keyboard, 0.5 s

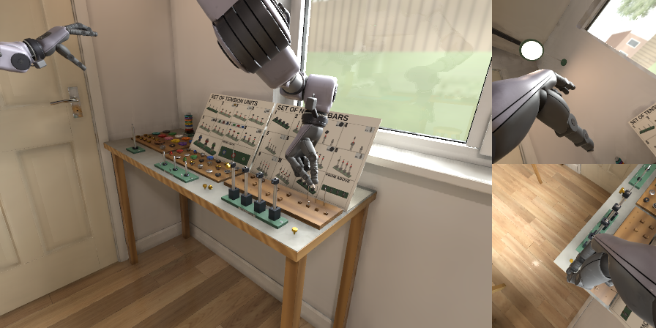R 162 279 631, 31 76 -56, -73 57 37, 0, tips 14 39 125, 21 49 125, 5 44 69, -11 40 62, -27 39 55. L -531 -15 1014, 48 37 79, -32 92 -24, 96, tips 15 12 123, 26 -105 124, 5 -106 125, -16 -106 122, -40 -102 103. Base. Camera 434, 0 35 94, 100 -1 0

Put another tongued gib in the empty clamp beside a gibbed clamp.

R> a68 r12 w52 i12 q30 j24
